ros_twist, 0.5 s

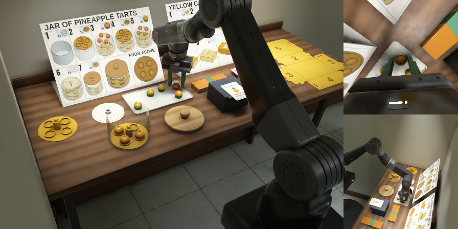R 723 -47 27, 0 0 -100, -71 -71 1, 40. Base. Camera -199 518 739, 67 -40 -63, -48 -87 4

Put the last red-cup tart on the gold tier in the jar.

twist: {linear: {x: 0.000, y: 0.000, z: 0.001}, angular: {x: 0.01, y: 0.00, z: 0.00}}
gripper: {position: 0.032}
cmd_vel: {linear: {x: 0.000, y: 0.000}, angular: {z: 0.000}}
